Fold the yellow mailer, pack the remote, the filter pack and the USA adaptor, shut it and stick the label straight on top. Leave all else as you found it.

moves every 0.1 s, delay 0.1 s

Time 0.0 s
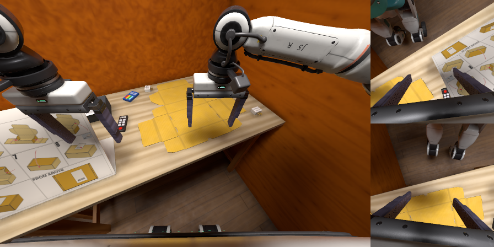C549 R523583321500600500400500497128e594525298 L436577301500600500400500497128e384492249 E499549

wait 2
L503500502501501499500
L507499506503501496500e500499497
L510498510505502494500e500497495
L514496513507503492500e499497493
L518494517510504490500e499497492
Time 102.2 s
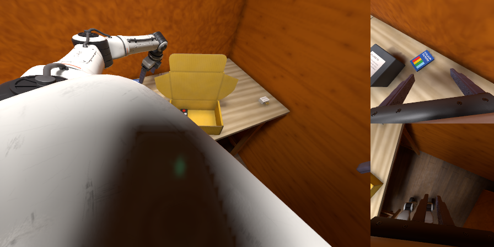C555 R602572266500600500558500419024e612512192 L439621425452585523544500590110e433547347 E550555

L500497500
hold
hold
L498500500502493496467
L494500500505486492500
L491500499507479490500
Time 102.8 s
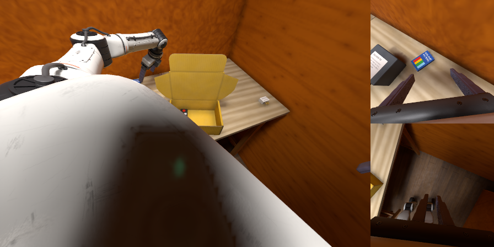C555 R602572266500600500558500419024e612512192 L439619425453586522540498592110e433546346 E550555

L490500499508475488500
L489500499508473486500
L489500499509473486500
L489500499509473486500
L489500498508473486500
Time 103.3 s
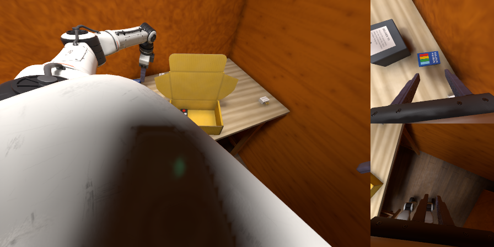C555 R602572266500600500558500419024e612512192 L433619424465592517493480598077e428544345 E550555

L489500499508473487500
L490500499509473487500
L490500499509473486500
L489500499509473486500
L490500499509473486500
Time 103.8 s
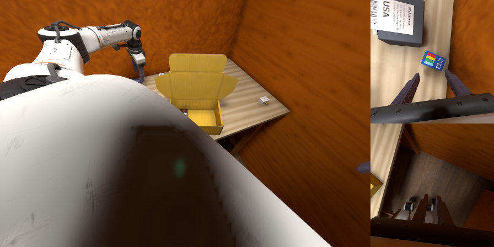C555 R602572266500600500558500419024e612512192 L427619423480596518440473576077e419541340 E550555

L490500498508473486500
L490500498508473486500
L489500499508473487500
L489500499509473487500
L489500499509474487500
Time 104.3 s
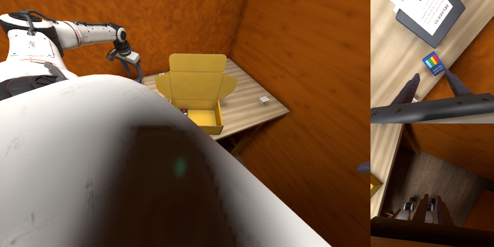C555 R602572266500600500558500419024e612513192 L422619423493596528406484531077e410533334 E550555

L491499499507479489500
L494499499504485492500
L497501499502492495500
L499501500
hold
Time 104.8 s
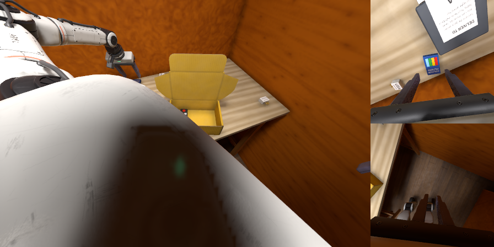C555 R602572266500600500558500419024e612513192 L418619422499593537400500496077e405527329 E550555

hold
L500511501500499501500
L499522502500498501497
L498529504
L499528505
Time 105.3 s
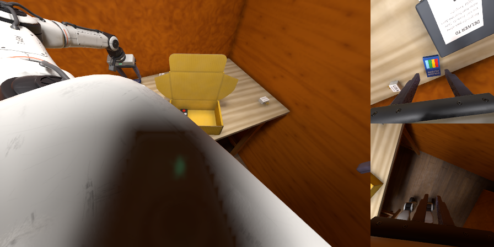C555 R602572266500600500558500419024e612512192 L417624423498593537400500495077e406529331 E550555

L500523503
L500516502500500500497
L499509502
L500504501500500500497
hold
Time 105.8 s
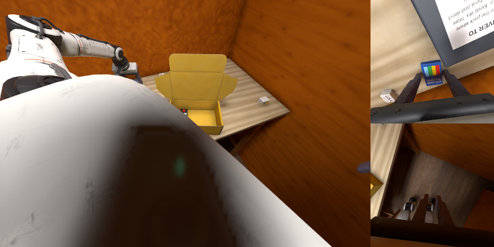C555 R602572266500600500558500419024e612512192 L417635424498593537400500495071e410535334 E550555

L500500500500500500497
hold
L500500500500500500497
hold
L500500500500500500497
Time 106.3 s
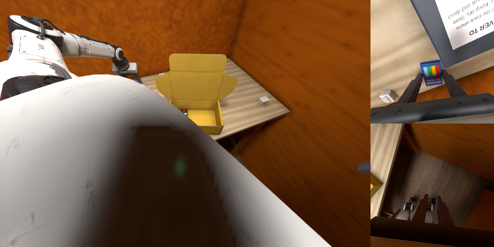C555 R602572266500600500558500419024e612512192 L417635425498593537400500495062e410535335 E550555

hold
L500500500500500500497
hold
L500500500500500500497
hold
L500500500500500500497
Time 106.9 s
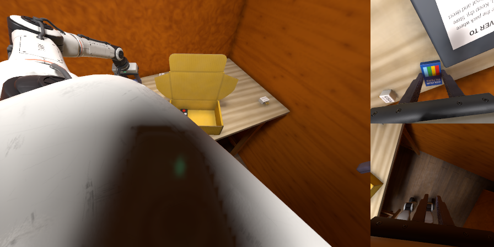C555 R602572266500600500558500419024e612512192 L417635425498593537400500495055e410535335 E550555

hold
L500500500500500500497
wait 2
L500491500
L503482498500502500500
L518477491499511501500
L535477482497521501500
L537477472497524501500e485484485
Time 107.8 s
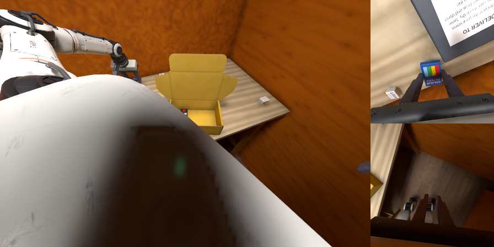C555 R602572266500600500558500419024e612512192 L420629423500593537400500502055e408532332 E550555

L532477464497522500500
L526477458497520499500
L522479455497519499500
L520479453497518499500
L518479452497517499500
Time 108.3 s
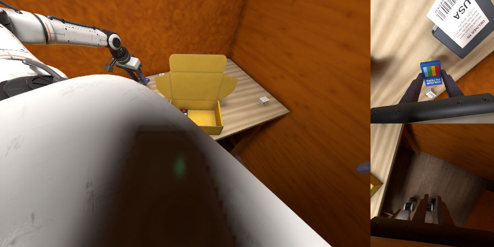C555 R602572266500600500558500419024e612513192 L437617404513595530409500541055e399521322 E550555

L516480451497516499500
L514481451497515499500
L513481450497514499500
L513481450497514499500e489490469
L516482451498515499500
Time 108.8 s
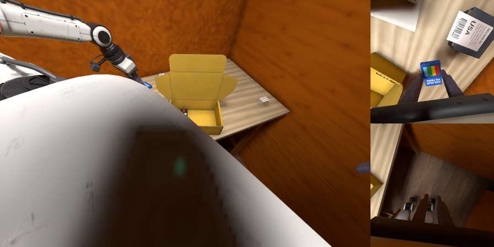C555 R602572266500600500558500419024e612513192 L445606377521595521424502565055e393511306 E550555

L521485451498516498500
L527487454498516498500
L532490458498517498500
L539494464499517498500
L544498469500517498500
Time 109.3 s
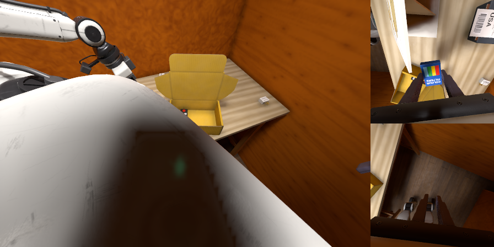C555 R602572266500600500558500419024e612513192 L458598352528595512447505585055e390508294 E550555

L548502476500517498500
L551505483500516498500
L553509489501515498500
L553511495502513498500
L553513500502512498500
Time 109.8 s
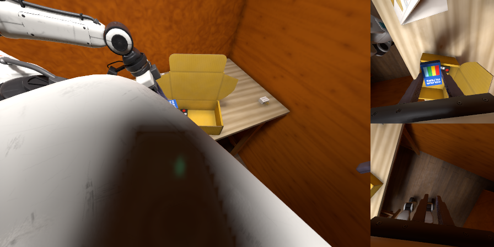C555 R602572266500600500558500419024e612513192 L485599341533594503476505597055e395514313 E550555

L553514503502512497500
L552515506502511497500
L549515507503509498500
L540513507502507498500
L529510506502505498500
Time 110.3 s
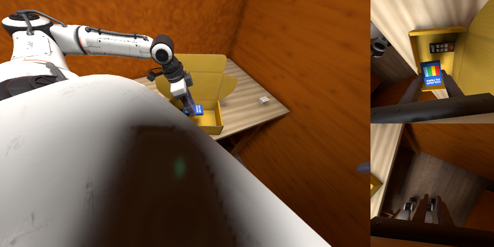C555 R602572266500600500558500419024e612513192 L513607343536593500497502600055e414536337 E550555

L515505503501503499500
hold
hold
hold
L499514501
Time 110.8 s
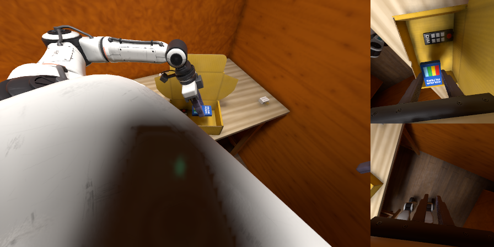C555 R602572266500600500558500419024e612513192 L521610344537593499502501600055e420543341 E550555

L500528501
L500538500
L500541500e504509501
L500536500501500500500e506507502
L500528500e505508501
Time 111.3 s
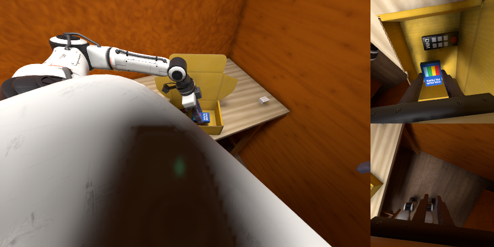C555 R602572266500600500558500419024e612513192 L520625345537593499502501600055e422547341 E550555

L500518500
L500511499500500500508
L500505500
hold
hold
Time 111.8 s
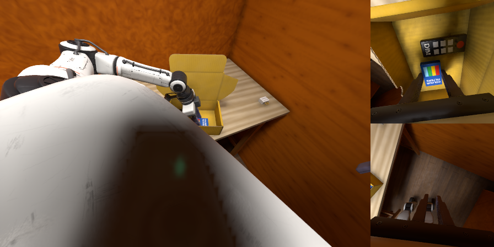C555 R602572266500600500558500419024e612513192 L521634344537593499502500600062e424550342 E550555

hold
hold
R489500494 L499491500
R477499488 L500480500
R467498482 L500469500
R460498479 L500462500
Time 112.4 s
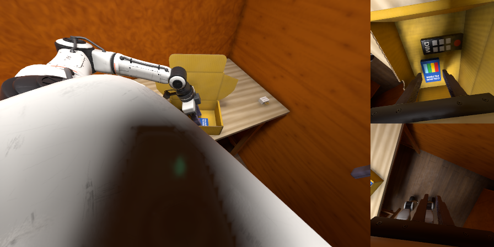C555 R596572263500600500558500419024e612512190 L521629344537593499502500600063e423548341 E550555

R457498478 L500458500
R458498478 L497458499500499501500
R464499481 L480466497504494505500
R472499486 L462475495508489508500
R484499492e498494500 L453481495508487510500
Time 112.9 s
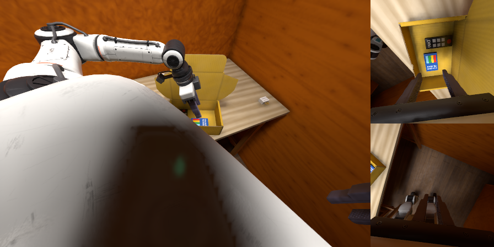C555 R575571251501600501558500419024e612510186 L515608343533594506496496600063e419541340 E550555

L451485497505488511500
L450488501502489512500
L449490504500490511500
L449492506497492511500e479480478
L449494508495493511504e480481477
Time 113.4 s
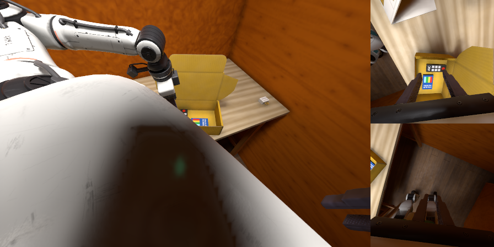C555 R573571250500600500558500419024e611508186 L487601343511598517477486596063e406528331 E550555

L449497510493494510500e482482476
L449498511492495510500e484484478
L449499513490495509500
L450501515488495509500
R500501500 L450502516487496509500
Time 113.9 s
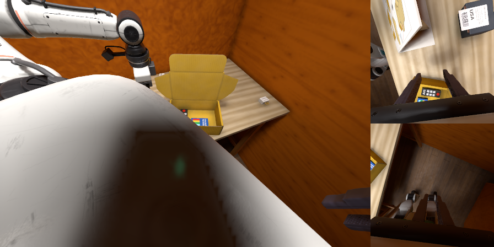C555 R573571250500600500558500419024e611508186 L460599349493600501468497595067e397519318 E550555

L451503516487497509500
L451502516488498509500
L451501515488499509500
L450500514490500510500
L450499514491501511500
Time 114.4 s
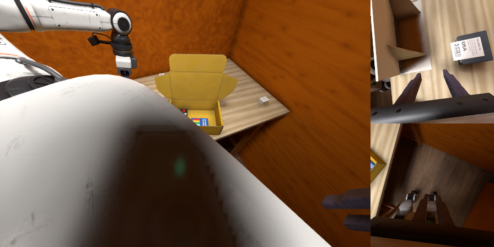C555 R573571250500600500558500419024e611508186 L433600357478595476463515592067e398517319 E550555

L450497513493503512500
L450496512495505513500
L449494511497506514500
L449492509498507515500e500500500
L450489508500509516500e498494495
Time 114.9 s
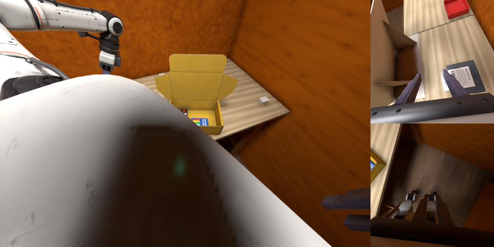C555 R573571250500600500558500419024e611508186 L405598363456584468466517592067e401517322 E550555

L451487507502511516500
L450485505504514517500
L452485503505515517500
L460486501506514514500
L470488501505511511500
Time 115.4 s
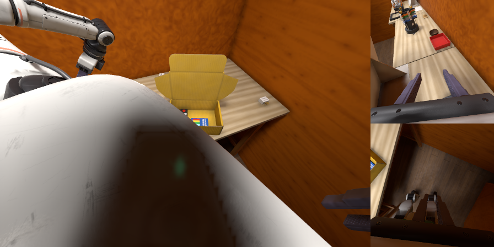C555 R573571250500600500558500419024e611508186 L378590366427567486485505599067e400509317 E550555

L484493500503506506500
L495498500501502502500
hold
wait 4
R499499500
hold
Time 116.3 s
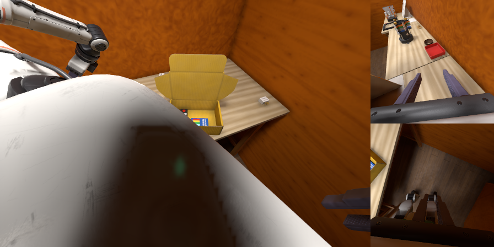C555 R573571250500600500558500419024e611508186 L372588365421562494493500600067e399504313 E550555

hold
hold
B504500500
B514500501
B529500502
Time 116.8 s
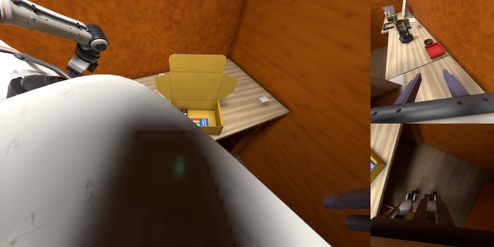C555 R572571250500600500558500419024e611508186 L372588366422562494493500600067e399505313 E550555

B542500502
B552500502
B558500503
B559500503
B556500503
